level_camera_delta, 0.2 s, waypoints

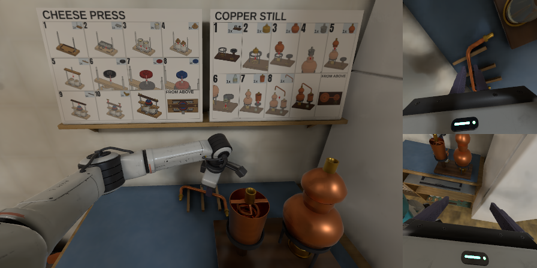R 405 257 -90, -6 73 68, 100 0 9, 128. L 35 509 536, -6 94 32, -34 28 -89, 23. Base. Head 37 26. Camera 1388, 0 44 90, 100 0 0

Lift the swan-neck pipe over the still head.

R500500500 L499515505500500500500 B500500500
